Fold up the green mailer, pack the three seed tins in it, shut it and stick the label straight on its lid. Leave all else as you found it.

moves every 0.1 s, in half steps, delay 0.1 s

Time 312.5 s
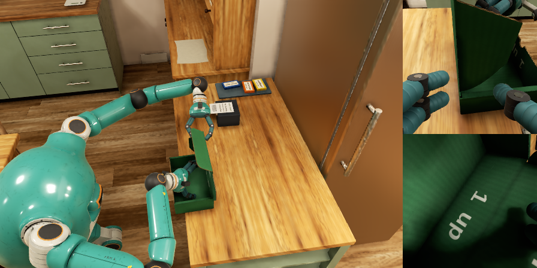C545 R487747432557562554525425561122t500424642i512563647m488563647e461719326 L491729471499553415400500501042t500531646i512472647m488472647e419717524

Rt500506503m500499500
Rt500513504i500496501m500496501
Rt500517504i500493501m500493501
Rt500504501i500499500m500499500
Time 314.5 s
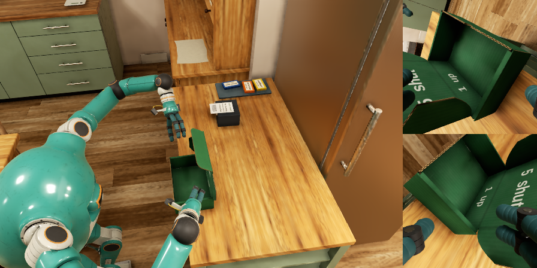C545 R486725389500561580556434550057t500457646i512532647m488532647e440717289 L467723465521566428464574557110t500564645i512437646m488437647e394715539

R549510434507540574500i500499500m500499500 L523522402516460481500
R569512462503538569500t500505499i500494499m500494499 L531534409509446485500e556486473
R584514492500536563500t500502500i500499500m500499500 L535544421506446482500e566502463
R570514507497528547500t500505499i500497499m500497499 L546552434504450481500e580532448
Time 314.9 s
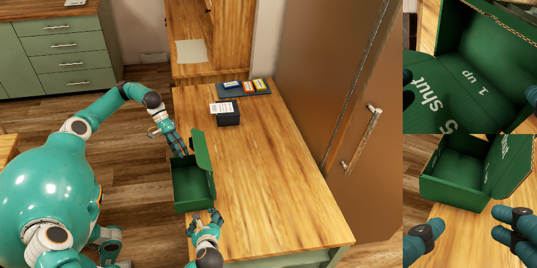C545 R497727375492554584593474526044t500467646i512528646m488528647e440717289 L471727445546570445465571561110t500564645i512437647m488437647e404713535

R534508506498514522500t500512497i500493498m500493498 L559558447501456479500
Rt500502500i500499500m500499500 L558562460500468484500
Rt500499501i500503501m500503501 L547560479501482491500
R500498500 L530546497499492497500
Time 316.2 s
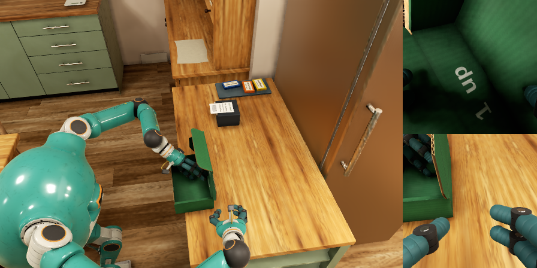C545 R516729384497553585600499504039t500472645i512527647m488527647e452717304 L487747433571562466457576549108t500562646i512437647m488437647e419729522

R503502562502496501500e519496535 Lt500506499
R483502548500490500500 Lt500509499
R470504531500486500500 Lt500511499
R459500518500484500500 Lt500513498
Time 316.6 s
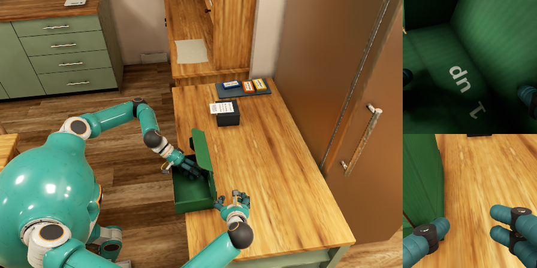C545 R517730397496553585600500505039t500472645i512527647m488527647e456717312 L487749434571562467457576549103t500557646i512437647m488437647e418729522

R455502513500482500500 Lt500514498
R456500516500482500500 Lt500515497
R459500522500484500500 Lt500515497
R464500530500484500500t500498500 L503514502t500516496
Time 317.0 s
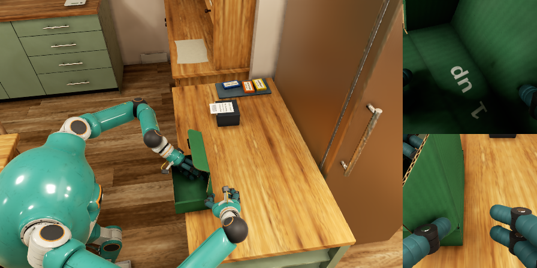C545 R508730400485553584598500517037t500473645i512527647m488527647e456718312 L487748434571562467457576549104t500558647i512437647m488438647e419729522

R470500538500486500500t500496501 Lt500517496
R480498546500488500500t500494501 Lt500518496m500498500
R486498547499492502500 Lt500519495m500497499
R494500534t500494501 Lt500519495
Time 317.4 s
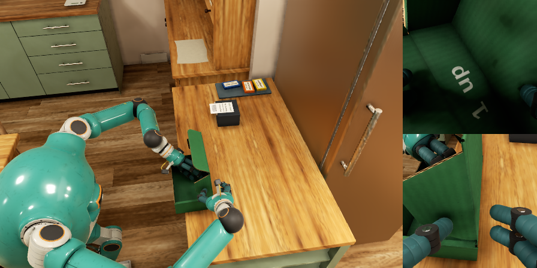C545 R501730407477553582596499527037t500474645i512527647m488527647e457719316 L487748434571561467457576549104t500559646i512437647m488439647e419729522

Lt500519494
Rt500498501 Lt500520494
Rt500500501 Lt500521494m500500501
hold
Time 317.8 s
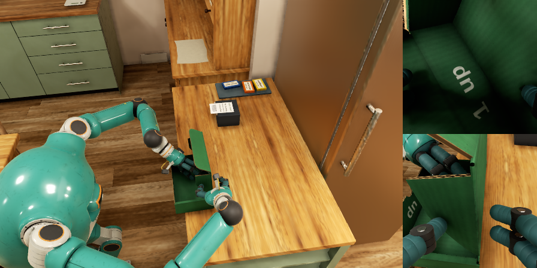C545 R500729411475553581596500529042t500468646i512527647m488527647e459719318 L487748434571561466458576549107t500561646i512437647m488437646e419729522

R502502508t500506500i500495500m500495500 Lt500521494
R503502518t500506499 Lt500521494
R504502525t500504499i500495500m500495500 Lt500521493m500500499
R503502527500504500500t500500499i500495500m500495500 Lt500522493
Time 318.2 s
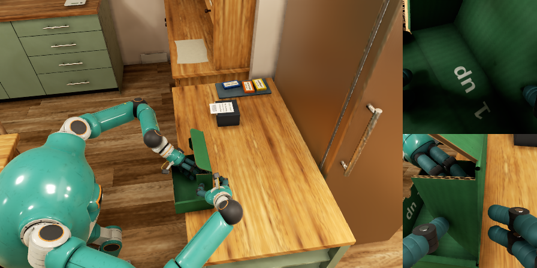C545 R500729412475553581596500529036t500472646i512524647m488524647e459719320 L487747434572561466458576549108t500562646i512437647m488437647e419729522

R503502523500512500500i500495500m500495500
R504500516500522500500i500495500m500495500e491496476
R505500508500522500500i500495500m500495500
Rt500499500i500495500m500495500 Lt500522492
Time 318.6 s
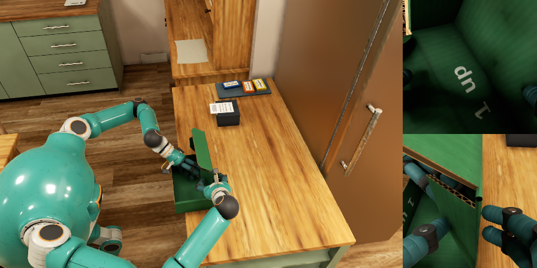C545 R501729417482553583598500521030t500472645i512519647m488519647e459719319 L487747434572561466458577549108t500563646i512437647m488437646e419729522

Ri500495500m500495500 Lt500522492
Ri500495500m500495500 Lt500523492
Ri500501500m500495500
Rt500499501i500501500m500495500
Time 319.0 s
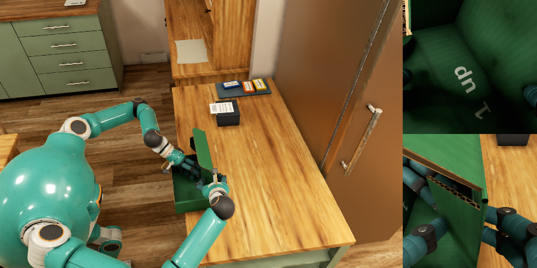C545 R501729417486553583599500516027t500470645i512514647m488514647e458719317 L487747434572561466458577549109t500563646i512437647m488437646e419729522

R501500503500502500500t500508498i500493497m500494497
Rt500519494i500485494m500488494 Lt500524492
Rt500526491i500481492m500483491
Rt500520492m500484492
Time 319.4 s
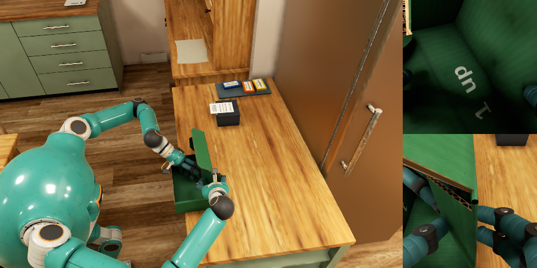C545 R501729417487553584599500515019t500475644i512510645m488510646e458719317 L487747434572561466458577549109t500563646i512437647m488437646e419729522

R500500500t500514495i500484493m500483492
Rt500510497i500485494m500483493
Rm500483493 Lt500524491
Rt500512496i500485494
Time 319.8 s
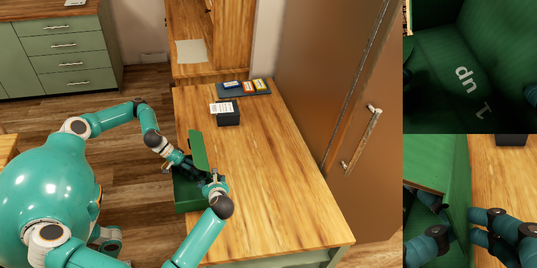C545 R501730417487553584599500515002t500485641i512504644m488505644e458719317 L487747433572560466459577549109t500563646i512437647m488438646e419729522

Rt500514495i500485493m500482492 Lm500498501
Ri500485493m500482491
Ri500484492 Lt500525491
Rt500507497i500492496m500491495
Rt500500499i500500499m500500499 Lm500497500
Rt500498500i500502500m500502500 Lm500497499
Rt500497500i500502500m500502500 Lt500516495i500501500
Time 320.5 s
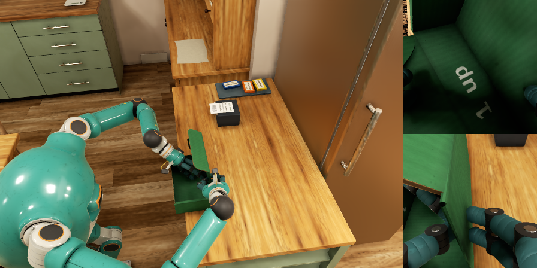C545 R501729417487553584599500515003t500484643i512504645m488505646e458719317 L487747433572560466459577549109t500563646i512437647m488438648e418729522

Rt500496500i500503499m500503499 Lt500501500i500504501m500501500
Rt500491501i500511500m500511500 Lt500495501i500506501m500504500
Rt500483502i500522500m500522500 Lm500505501
Rt500481502i500523500m500521500 Lt500508499i500497500m500498500
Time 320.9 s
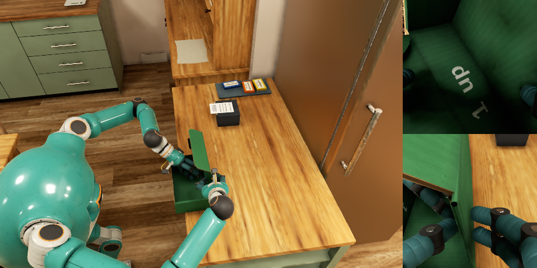C545 R501729417487553584599500515015t500479643i512510645m488511646e458719317 L487748434571562467457576549101t500558646i512440647m488439647e418729522

Rt500483501i500514500m500512500 Lt500511498i500495499
Rt500488501i500504501m500503501 Lt500514498m500497499
Ri500499501m500499501 Lt500514497
Rt500498501 Lt500515497
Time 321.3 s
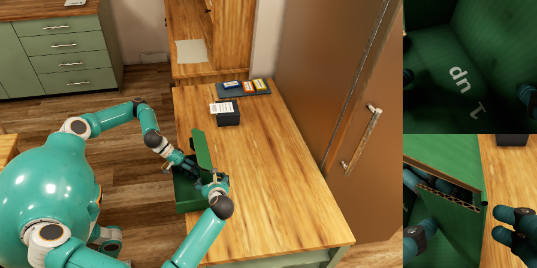C545 R501729417487553584599500515055t500458645i512530646m488529646e458719317 L487748434571562467457576549102t500556647i512438647m488437647e418729522

Rt500501500 Lt500516496
Rt500504500i500499500 Lt500517496
Rt500505500 Lt500518496
Rt500506500 Lt500519495
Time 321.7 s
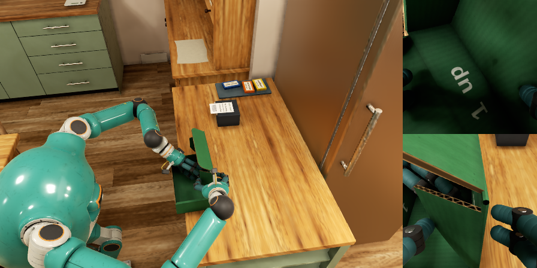C545 R501729417487553584599500515054t500457646i512528647m488528647e458719317 L487748434571561467457576549104t500558646i512437646m488437647e418729522

Rt500506500 Lt500520495
Rt500506500 Lt500520495
Rt500506500 Lt500521494
Rt500505499 Lt500521494
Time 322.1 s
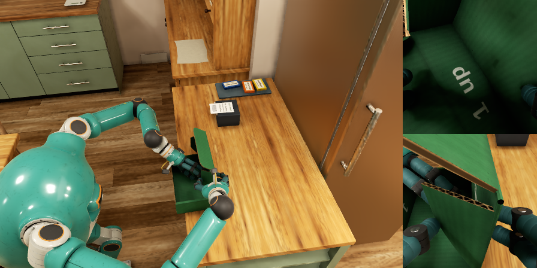C545 R501729417487553584599500515049t500462646i512528647m488528647e458719317 L487748434572561466458576549106t500560646i512437646m488437647e419729522

Lt500521494
Lt500522493
Lt500523493
hold
Rt500501500 Lt500523493
L500518504501500503500t500524492
hold
Rt500500501
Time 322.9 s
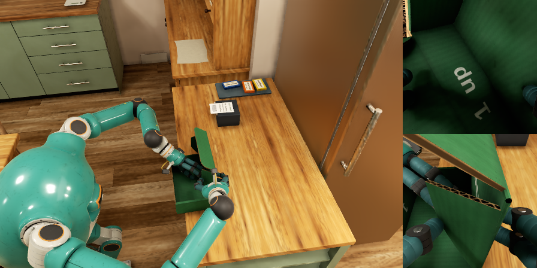C545 R501729417487553584599500515046t500465645i512528647m488528647e458719317 L487747434572561466458577549108t500562646i512437646m488437647e419729522

L499520506t500524492
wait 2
Rt500500499 Lt500524491
Rt500499499 Lt500524491
hold
Lt500525491
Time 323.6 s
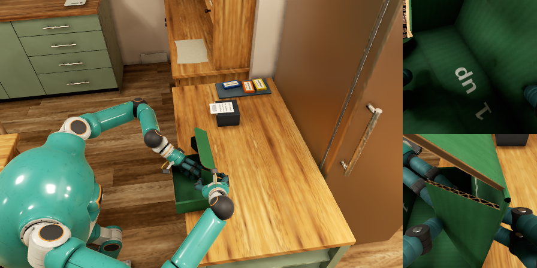C545 R501729417487553584599500515047t500464645i512528647m488528647e458719317 L487747433572561466459577549109t500563646i512437646m488437647e419729522

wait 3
Lt500525491
hold
Rt500500501
hold
Lt500525490
hold
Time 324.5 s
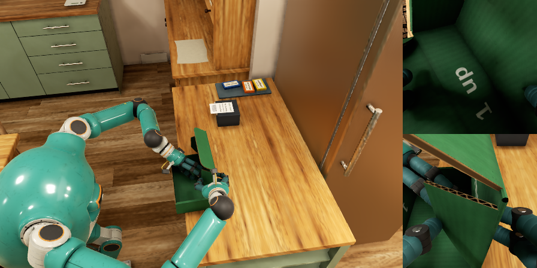C545 R501729417487553584599500515047t500464646i512528647m488528647e458719317 L488747433572560466459577549109t500564646i512437646m488437647e419729522

Lt500526490
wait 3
Rt500501499
Lt500525491
R502502497500490500500
R505502487500474500500
R506500471500472500500 Lt500523491
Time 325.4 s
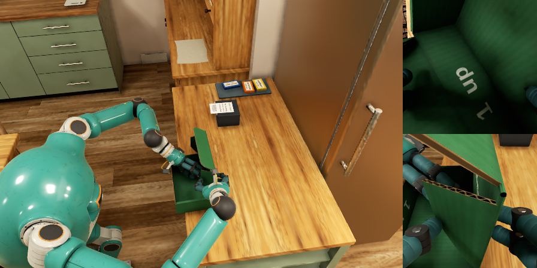C545 R501730416482553583598500521047t500464645i512528647m488528647e458719318 L487747434572561466459577549111t500565645i512437646m488437647e419729522

R506502450500482500500 Lt500522492
R507502434 Lt500521492
R506502427t500502500 Lt500520493
R493498426498496487500t500504500 L508524510t500519493
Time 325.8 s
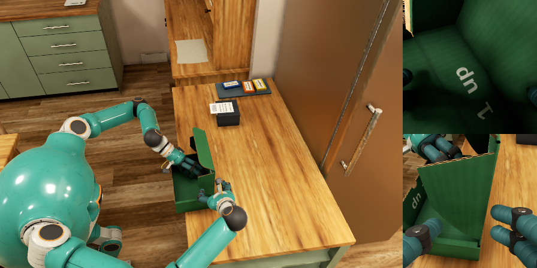C545 R502729404473553581595500532047t500465645i512528647m488528647e458719318 L487747434572561467458576550112t500567645i512437646m488437647e419728522

R469490423497490466500t500506500e460488418 L527522521t500518494
R449484421497486450500e442482398 L546520532
R445484421497486442500 L559522537t500516495
R445488423496486444500 L563522540t500514495
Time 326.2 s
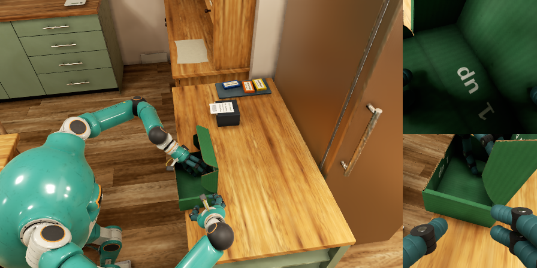C545 R494727387484560579589474538041t500470645i512528647m488528647e450717301 L493747437571562466457575549115t500569644i512437646m488437647e419727523

R447486424498484445500 L564522541t500512496e493498508
R459490440498486457500 L566522542t500511496
R481496473 L564522541t500510497m500499500
R500500496499498497500 L551522532t500509497
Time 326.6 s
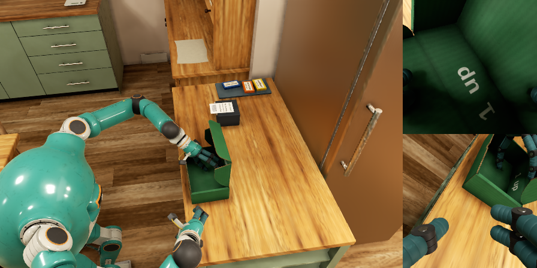C545 R484724372500564577570445546041t500470645i512528647m488528647e433712282 L505747444570563467456575549115t500569644i512437646m488438647e419725523

R505502503 L530522520t500508498
Lt500507498
Lt500506499
Lt500506499
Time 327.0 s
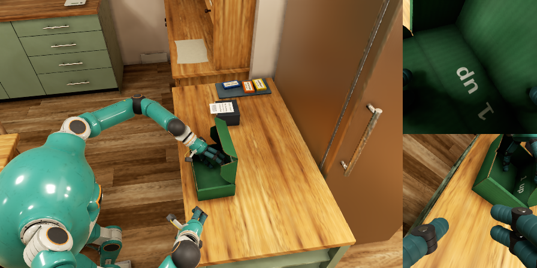C545 R484724372499564577570445546041t500470645i512528647m488528647e432712281 L509747447570563467456575549114t500568644i512437646m488437647e419724523

Lt500505499
Lt500505499
R505502503 L504518500t500505499
Lt500505499
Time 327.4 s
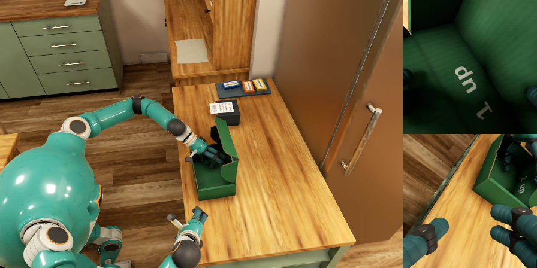C545 R484724372499564577570446546041t500470645i512528647m488528647e432712281 L509747448571563467456575550112t500565645i512437646m488437647e419724523

Lt500504499
R503502499
Lt500504500
L503512499t500504500
L495490501
L482462503t500504500
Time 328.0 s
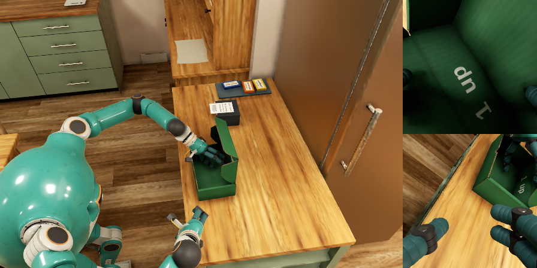C545 R485724373499564577570446546041t500470645i512528647m488528647e432712282 L509747448571563467456575550110t500564645i512437646m488437647e419724523

L461434511496506502500t500501500
L442428526497516510500t500497500
L441432544497532517500e453460540
L448442560495546520500t500497500e456474532
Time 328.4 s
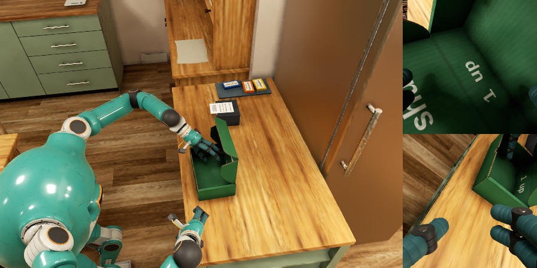C545 R485724372499564577570446546041t500470645i512528647m488528647e432712282 L501736451567564463457574551113t500567645i512437646m488437647e414717528

L458450575493554519500
L464456588493556519500
L471466597493546519500
L476476600493530524500
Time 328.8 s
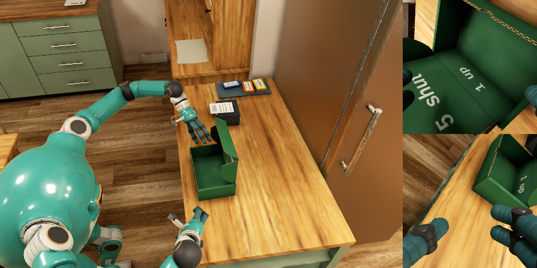C545 R485724373499564577570446546041t500470645i512528647m488528647e432712282 L491725466539570441467571563110t500564645i512437646m488437647e406712534

L484488605494504534500
L489494605496480542500e497470501
L477490593520470528500e477448512
L462480580548470510500
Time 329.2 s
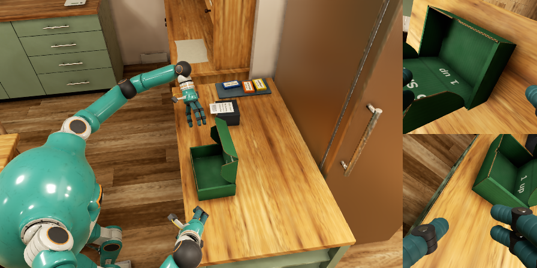C545 R485724373499564577570446546041t500470645i512528647m488528647e432712282 L487722488519574435455565561110t500564645i512437646m488437647e406708534

L449476570560474501500
L443478568558476500500
L433486565550476502500
L422490561543476507500
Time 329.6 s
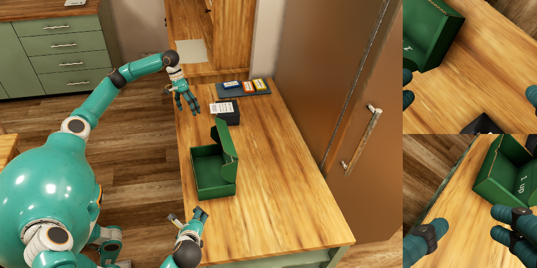C545 R485724372499564577570446546041t500470645i512528647m488528647e432712282 L477718505526593473439538570110t500564645i512437646m488437647e396696538

L414490558538474511500
L413492556535476512500
L444496536523484509500
L481500512
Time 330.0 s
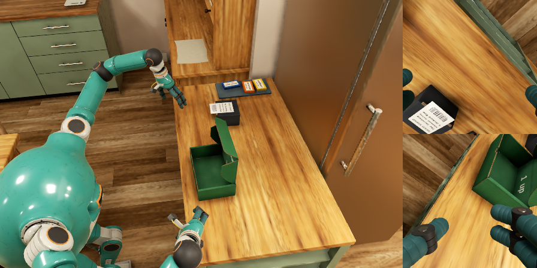C545 R485724373499564577570446546041t500470645i512528647m488528647e432712282 L459716519523597506425514565110t500564645i512437646m488437647e381689540

L499502502
hold
hold
B500501499
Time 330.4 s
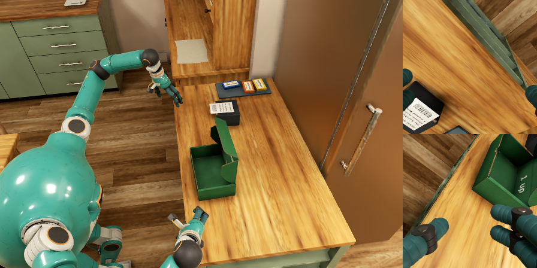C545 R485724373499564577570446546041t500470645i512528647m488528647e432712282 L456716521521597510423510563110t500564645i512437646m488437647e379688540

B500503497
B499506495
B498508493
B498511491
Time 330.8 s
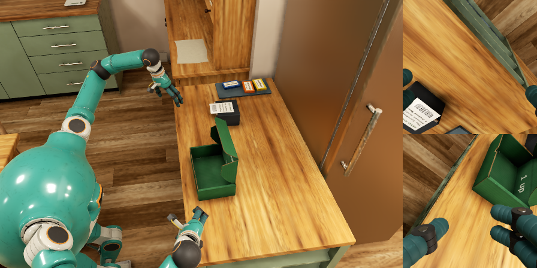C545 R485724373500564577571446546041t500470645i512528647m488528647e431712282 L457716521521597509424510564110t500564645i512437646m488437647e380688541

B498513489
L502500501 B498516487
B497518486
B497520484
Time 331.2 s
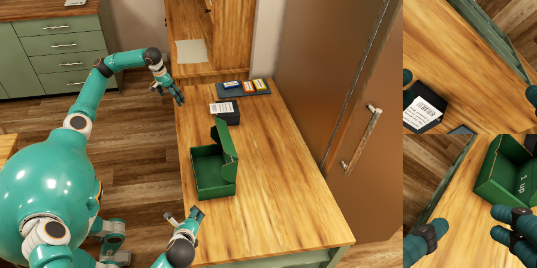C545 R482724374502564577572446543041t500470645i512528647m488528647e425712285 L459715523521597509426510566110t500564645i512437646m488437647e383688546

B497522482
B496524480
B496526478
B496528476
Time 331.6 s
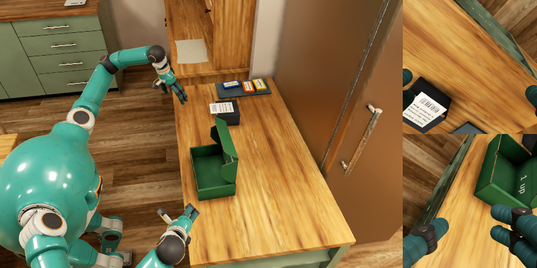C545 R478724376506564577574446539041t500470645i512528647m488528647e416712291 L463715526521597507429510570110t500564645i512437646m488437647e388688553

B496530475
B495531474
B495533473
B495534472
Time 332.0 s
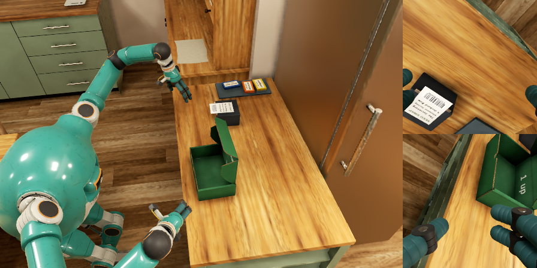C545 R472724379512564576577446534041t500470645i512528647m488528647e404712299 L468715530522597506435510575110t500564645i512437646m488437647e396688562

B495536470
B495537469
B495537469
B495538468
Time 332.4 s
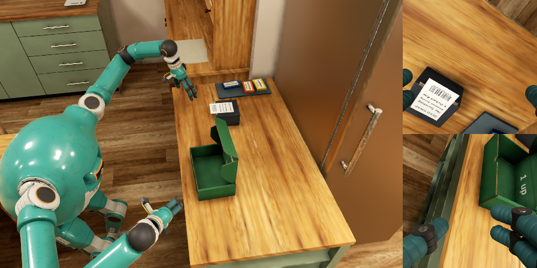C545 R465724384519564574580446527041t500470645i512528647m488528647e391712310 L475715535522597504442510581110t500564645i512437646m488437647e406688573

B495539467
B494540467
B494540467
B494540467
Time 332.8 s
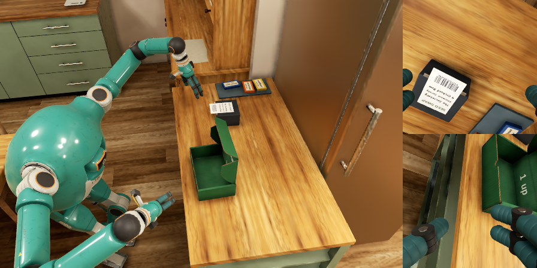C545 R459724389526564572582446519041t500470645i512528647m488528647e377712323 L483715539522597502450510586110t500564645i512437646m488437647e418688584

B495540466
B495540466
B494540466
B494540467
